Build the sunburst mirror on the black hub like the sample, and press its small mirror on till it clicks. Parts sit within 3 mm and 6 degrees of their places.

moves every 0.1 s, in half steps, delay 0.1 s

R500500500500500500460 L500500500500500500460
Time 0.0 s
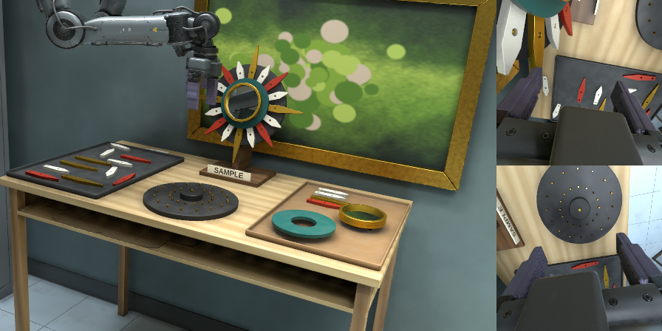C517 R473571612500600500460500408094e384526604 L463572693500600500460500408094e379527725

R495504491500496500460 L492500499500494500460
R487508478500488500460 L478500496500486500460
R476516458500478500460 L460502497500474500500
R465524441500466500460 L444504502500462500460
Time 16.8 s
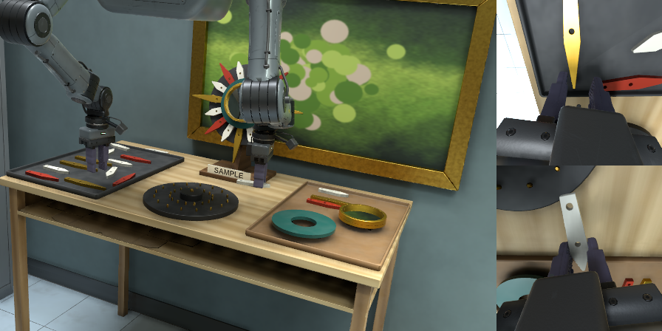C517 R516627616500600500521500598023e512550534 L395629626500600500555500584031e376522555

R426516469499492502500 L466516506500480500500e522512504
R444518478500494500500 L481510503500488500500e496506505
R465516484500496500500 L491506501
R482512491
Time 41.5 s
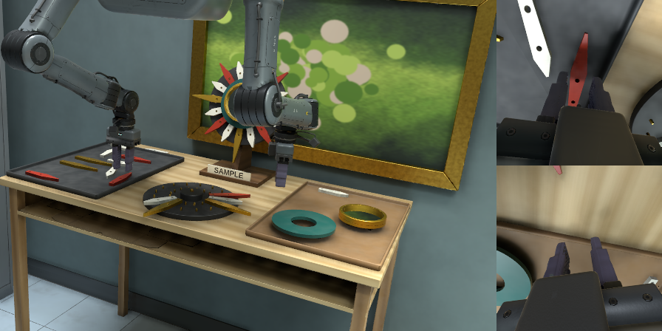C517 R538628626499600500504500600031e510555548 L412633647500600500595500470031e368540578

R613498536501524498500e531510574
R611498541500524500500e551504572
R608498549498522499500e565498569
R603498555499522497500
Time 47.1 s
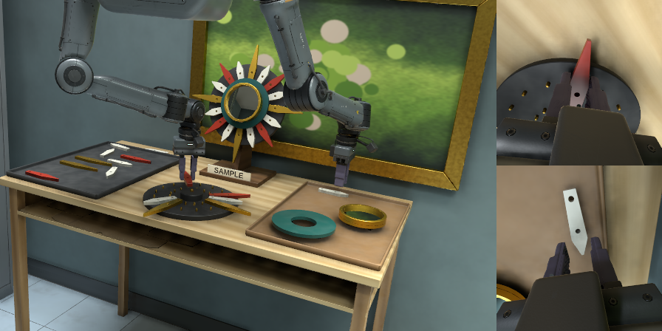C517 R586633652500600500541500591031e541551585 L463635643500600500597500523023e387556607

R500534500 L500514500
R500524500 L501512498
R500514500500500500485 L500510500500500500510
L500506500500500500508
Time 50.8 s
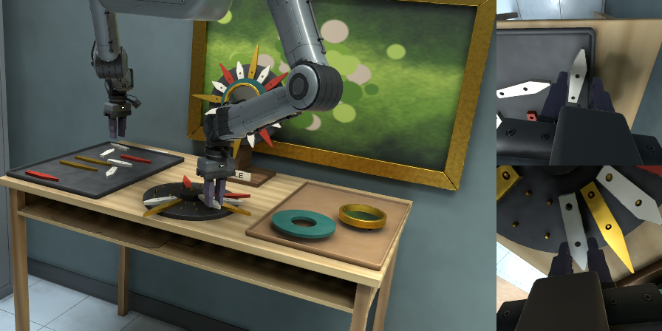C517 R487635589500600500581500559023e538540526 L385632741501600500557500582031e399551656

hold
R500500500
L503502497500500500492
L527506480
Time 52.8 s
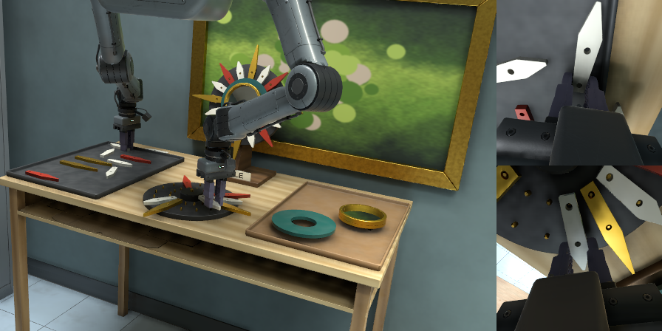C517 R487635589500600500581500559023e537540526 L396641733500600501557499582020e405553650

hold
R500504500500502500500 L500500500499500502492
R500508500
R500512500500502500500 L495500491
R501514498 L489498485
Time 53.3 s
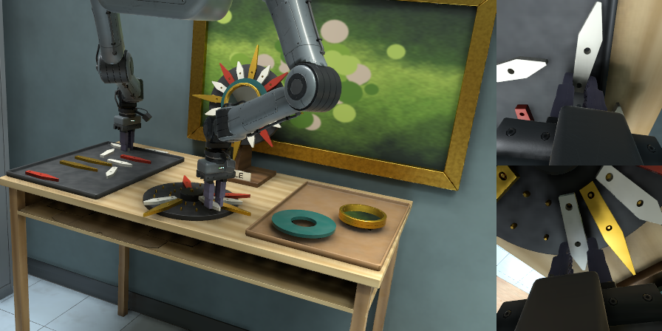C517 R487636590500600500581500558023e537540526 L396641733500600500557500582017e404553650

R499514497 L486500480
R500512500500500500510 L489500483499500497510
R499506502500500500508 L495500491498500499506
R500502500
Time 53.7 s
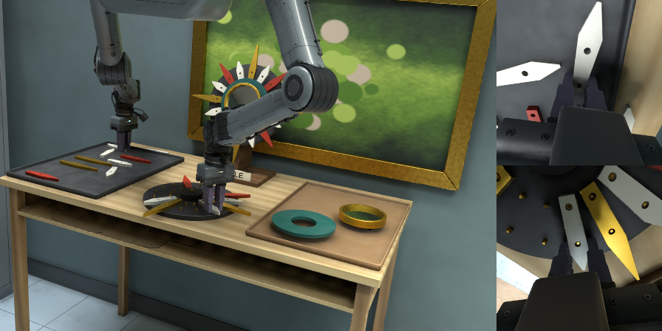C517 R487638589500600500582500558023e536541526 L394641729500600500557500582017e404555646

hold
hold
hold
hold
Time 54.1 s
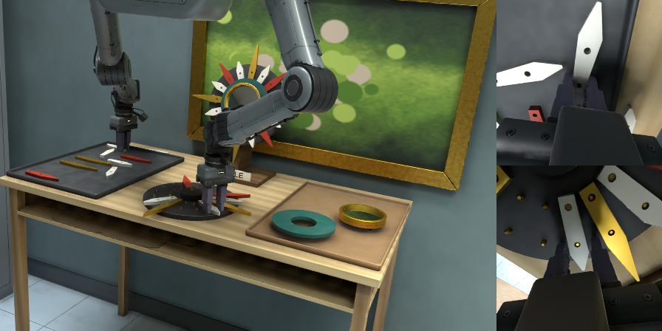C517 R487639589500600500582500558031e535541526 L393641729500600500557500582017e404555646

hold
R500496500 L500498500
R500482500 L500484500
R503466499500500500534 L500470500500500500508
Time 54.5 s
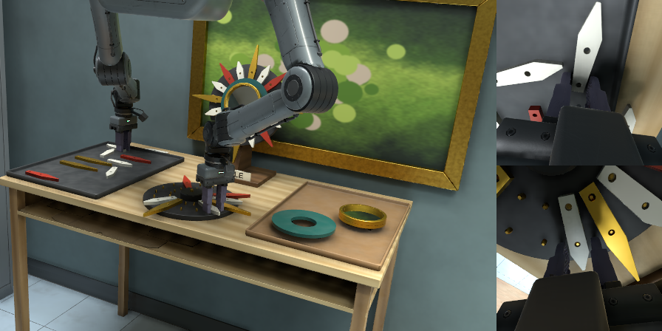C517 R487639589500600500582500558031e536541526 L393641729500600500557500582023e404555646

R515458495500504500500 L491460505
R531458493500510500500 L480458512
R551466490500516500500 L465466523
R572474485500524500500 L458478531
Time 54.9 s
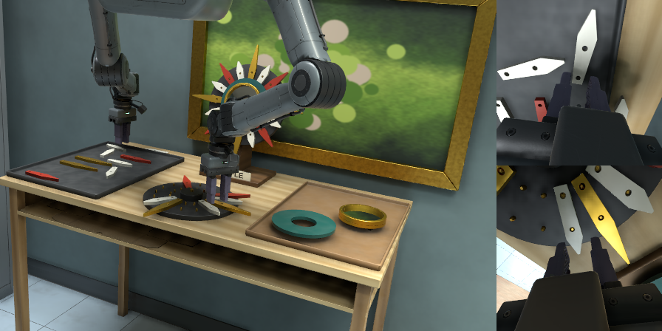C517 R491630589500600500584500555031e539537523 L391633730500600500557500582023e402555645

R591482482500528500500e471452433 L460496530
R603490478500532500500e456460442 L468510522
R612496477501534498500 L482516514
R609500474500534500500 L488512508
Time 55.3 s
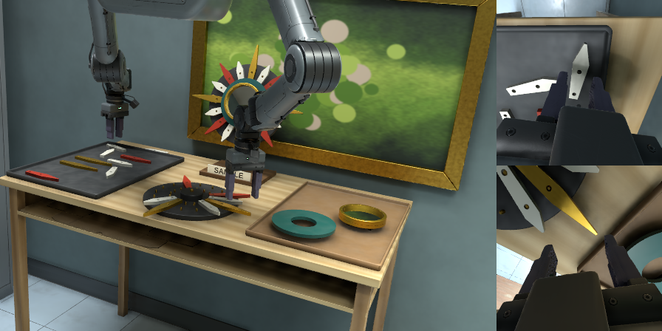C517 R509626585500600500593500536065e532527509 L383631736500600499557500582031e399553651

R610500477500534500500
R610500477498534499500
R610500477498532499500e473524515
R608500478501532498500
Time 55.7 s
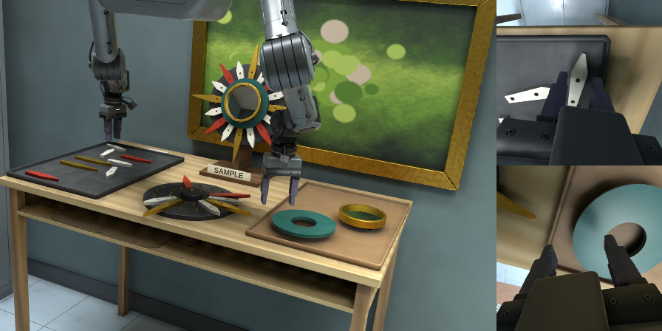C517 R530626580499600500599500514065e520527506 L381633737500600500557500582031e398552653

R595502477500530500500
R587502480498526499500
R570502487498522499500
R551504490500516500500
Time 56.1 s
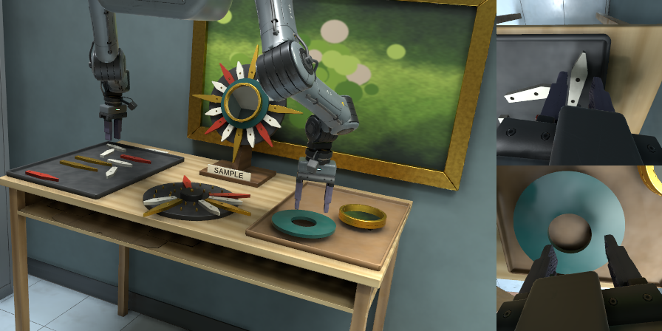C517 R555626574500600500599500488065e521531510 L382633737500600500557500582031e398552653

R533506493500510500500
R519504497
R509502499499502497500
hold
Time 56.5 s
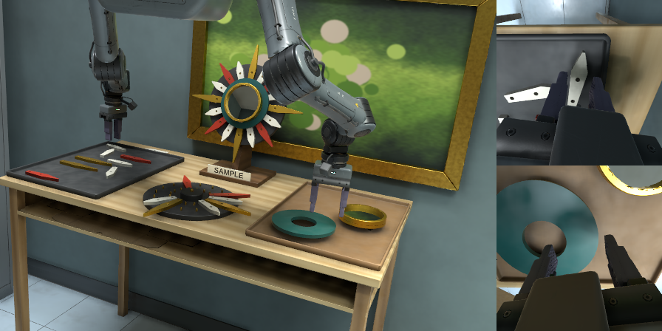C517 R563627572499600500598501479065e524533512 L382633737500600500557500582031e398552653

R498500499500500500500
hold
L500502500
L499516502500502500500
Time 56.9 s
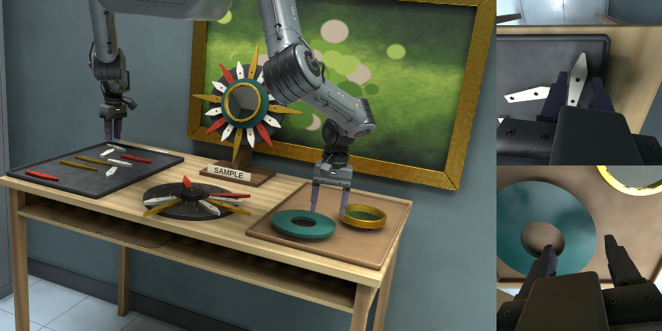C517 R563627572500600500598500479065e524533511 L382633737500600500557500582031e398552653

L497528503500504500500
L497532501
L500530500
L500522500
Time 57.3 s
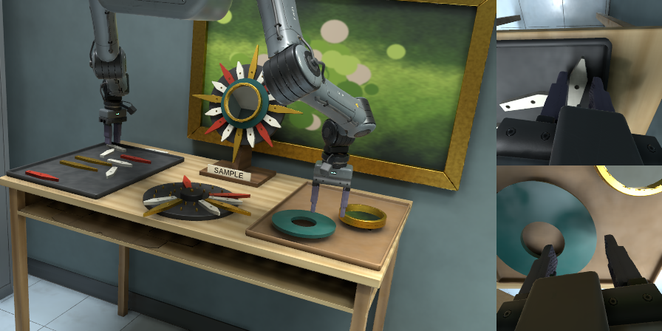C517 R563627572500600500598500479065e524533511 L381638738500600499558501581031e398551656

L500512500502500501484
hold
L501502498
hold
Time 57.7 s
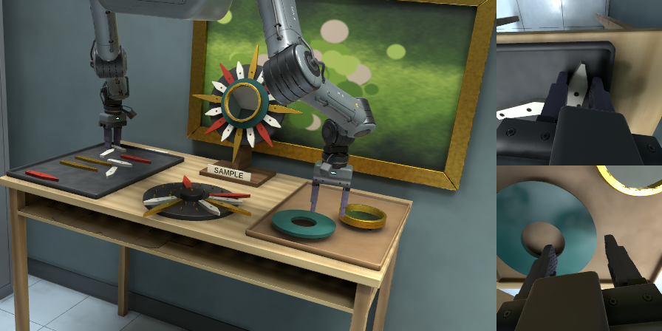C517 R563627572500600500598500479065e524533511 L381641738500600500558500581031e398551657

hold
hold
L500498500
L500482500
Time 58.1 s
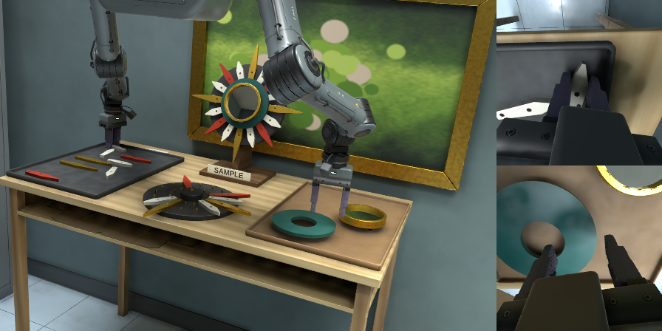C517 R563627572500600500598500479065e524533511 L381641738500600500558500581023e399551657

L501464498500500500490
L510456487
L522456472498502499500
L534464451498506499500
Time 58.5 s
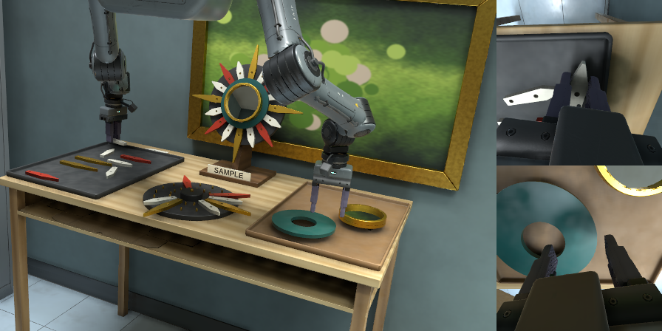C517 R563627572500600500598500479065e524533511 L382635737500600501558500581023e399553652

L547470435500506500500
L558482418500506500500
L566490408498508499500
L570496405498510499500
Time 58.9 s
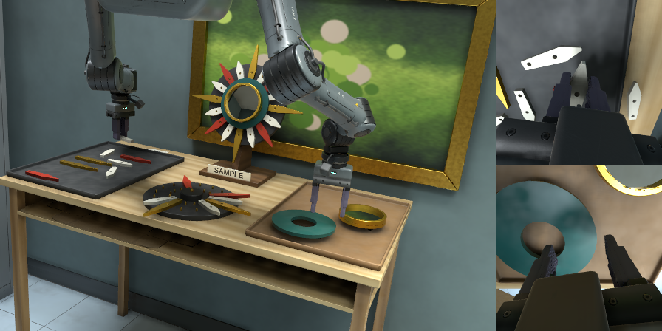C517 R563627572500600500598500479065e524533511 L394628720500600500563500578023e400557635

L570500403500510500500
L570502403500508500500
L570502405498508499500
L567502406498510499500
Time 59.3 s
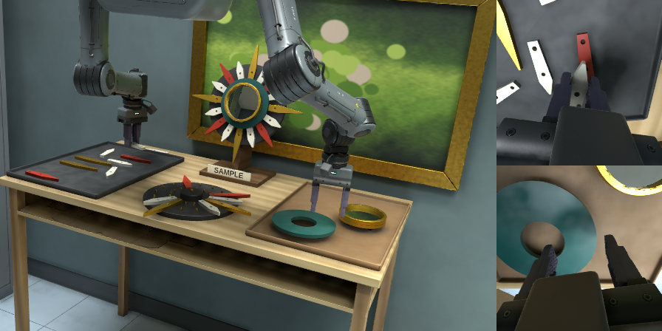C517 R563627572500600500598500479065e524533512 L409627699499600500568500573023e399558614

L567500406501510498500
L570500405501508498500
L570500405498508499500
L569500407500510500500
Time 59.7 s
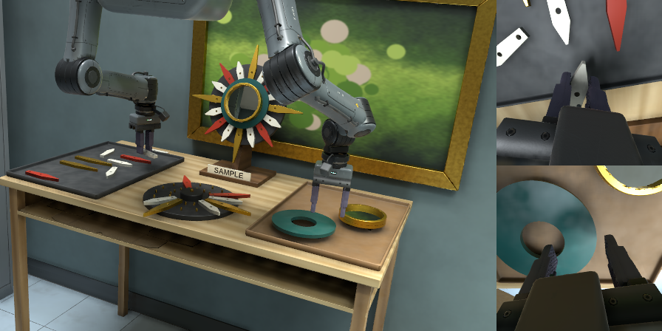C517 R563627572500600500598500479065e524533511 L424627678500600500573500569023e392555599

L569500407500510500500e446490485
L570502405498508499500
L567502406498508499500
L563506415498508499500
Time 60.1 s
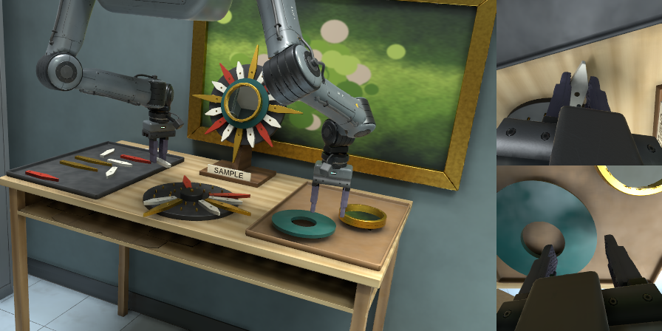C517 R563627572500600500598500479065e524533511 L439628656500600500577500563023e381553597

L555512425500508500500
L545520440500506500500
L533526455498504499500
L522522470
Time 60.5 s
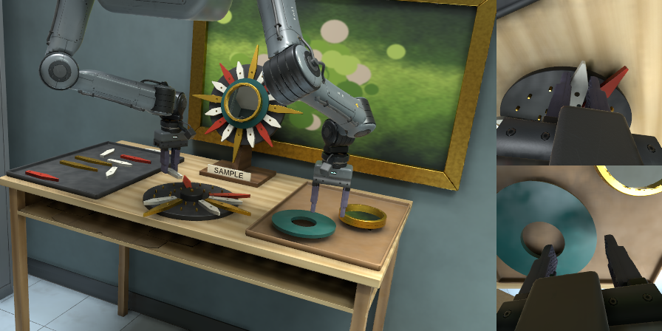C517 R563627572500600500598500479065e524533511 L450631641500600500580500559023e379554600

L513516484500502500500
L504512495
L501510498
hold
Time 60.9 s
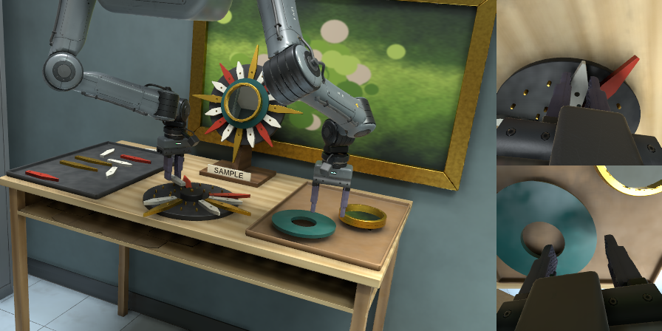C517 R563627572500600500598500479065e524533511 L452634638500600500581500559023e382553597

L500502500
hold
hold
L499502502
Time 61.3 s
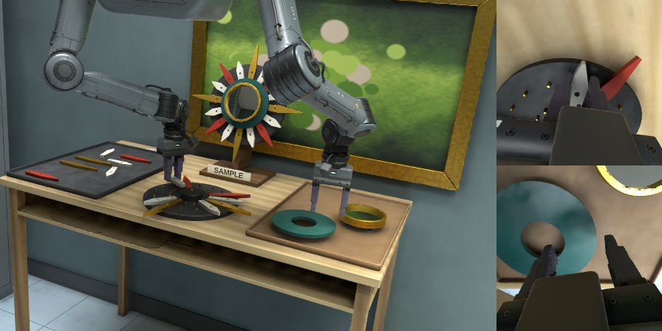C517 R563627572500600500598500479065e524533511 L452635638500600500581500559023e383553596

L499506504
L499510502
L500514500
L500514500
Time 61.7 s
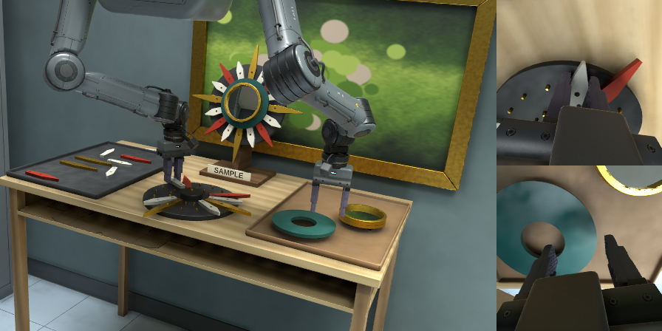C517 R563627572500600500598500479065e524533511 L452637638500600500581500559023e384553595

L500510500500500500510
L500506500500500500508
hold
hold
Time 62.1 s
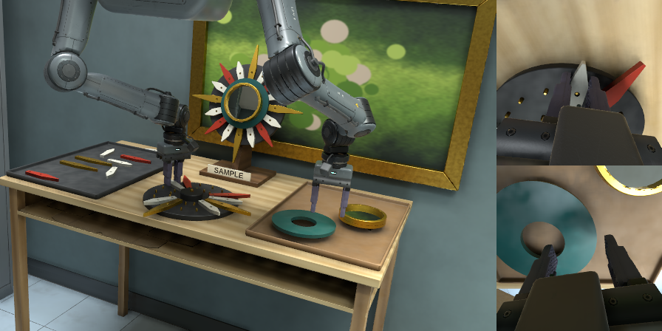C517 R563627572500600500598500479065e524533511 L452639638500600500581500559027e385553594

Le493500502
Le478502517
Le463504533
Le459504538
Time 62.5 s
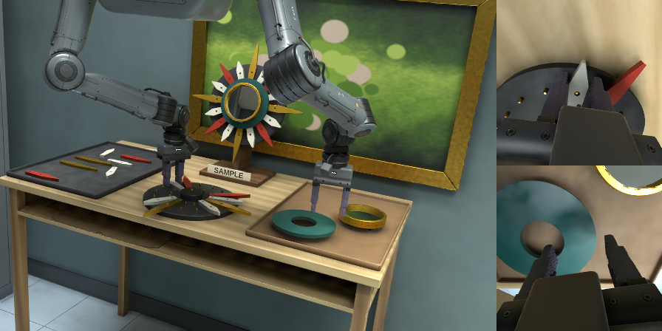C517 R563627572500600500598500479065e524533511 L452639638500600500581500559031e383553596

Le465502536
Le471500531
Le473500530
Le475500531
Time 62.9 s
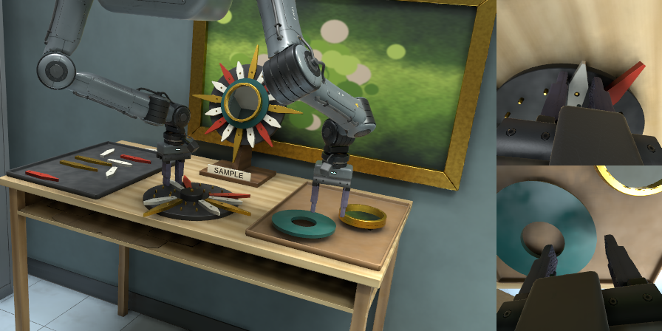C517 R563627572500600500598500479065e524533511 L452639638499600500581500558031e376554604

Le479500531
L500490500
L500472500e486496509
L492462503500498500500
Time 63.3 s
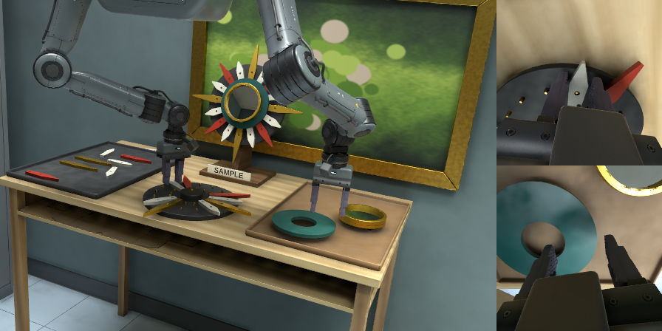C517 R563627572500600500598500479065e524533511 L452638639499600500581500558031e371554611

L479464515500494500500
L457470526498490499500
L437476540498488499500
L418482551500484500500
